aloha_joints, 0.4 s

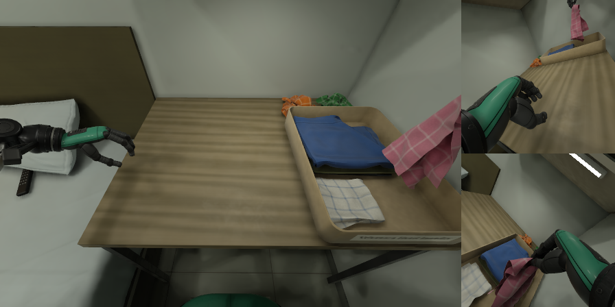R joints 19 64 38 108 89 -88 -12, 448 -438 1138, 29 14 -95, 88 36 32, 0, tips 14 39 125, 22 48 125, 6 49 126, -13 47 122, -27 49 110. L joints 21 49 2 86 108 -80 -53, 490 307 885, -1 -49 -87, -56 72 -41, 32, tips 15 -23 124, 21 -70 125, 4 -71 125, -13 -71 122, -27 -73 109. Torso joints 225. Base. Head 0 39. Camera 149 0 1274, 68 0 -74, 0 -100 0
[0.366, 0.861, 0.027, 1.509, 1.891, -1.389, -0.929, 0.33, 0.015, -0.023, 0.124, 0.021, -0.070, 0.125, 0.004, -0.071, 0.125, -0.013, -0.071, 0.122, -0.027, -0.073, 0.109, 0.328, 1.121, 0.670, 1.876, 1.553, -1.541, -0.212, 0.00, 0.014, 0.039, 0.125, 0.022, 0.048, 0.125, 0.006, 0.049, 0.126, -0.013, 0.047, 0.122, -0.027, 0.049, 0.110, 0.225, 0.000, 0.000, 0.000, 0.000, 0.680]

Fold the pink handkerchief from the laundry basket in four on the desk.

[0.395, 0.871, 0.005, 1.535, 1.897, -1.347, -0.657, 0.35, 0.015, -0.023, 0.124, 0.021, -0.072, 0.125, 0.004, -0.072, 0.125, -0.013, -0.072, 0.122, -0.027, -0.073, 0.109, 0.450, 1.187, 0.452, 1.884, 1.644, -1.370, -0.104, 0.00, 0.021, 0.079, 0.103, 0.018, 0.027, 0.114, 0.005, 0.037, 0.119, -0.013, 0.047, 0.122, -0.027, 0.049, 0.110, 0.225, 0.000, 0.000, 0.000, 0.000, 0.680]
